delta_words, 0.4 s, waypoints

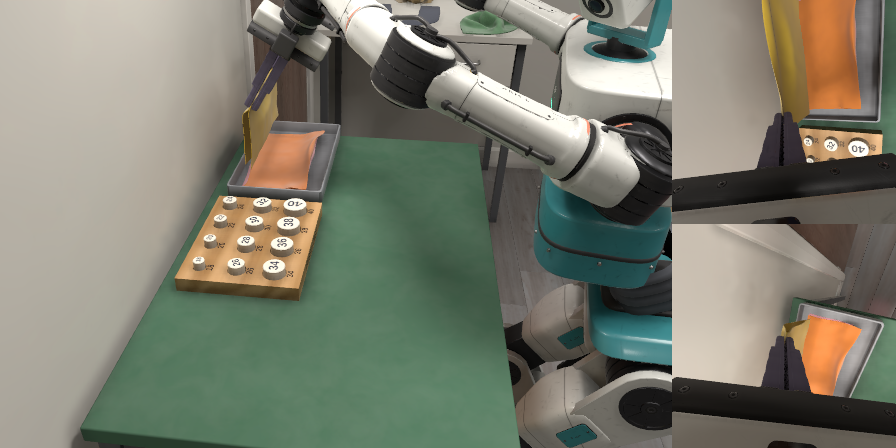R -118 438 1268, -50 86 -2, 86 50 -11, 2. L -144 437 1063, -49 86 13, 86 50 -10, 2. Base. Camera 1468, 0 55 83, 100 0 0

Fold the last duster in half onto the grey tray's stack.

R left 9 down 13 away 1 tipaway 0 close 2 L left 10 down 13 tipaway 0 close 1 B500500500
